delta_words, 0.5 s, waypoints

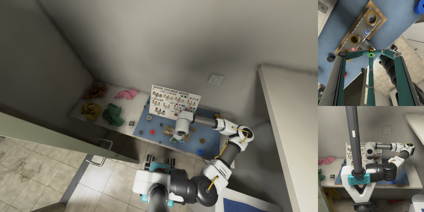R 134 888 209, 0 100 0, -8 0 -100, 17, tips 0 -14 199, 13 7 200, -13 8 200. Base. Camera 1831, 0 86 51, 100 0 0

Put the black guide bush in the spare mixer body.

R up 13 open 9t500495500i504502500m496502500
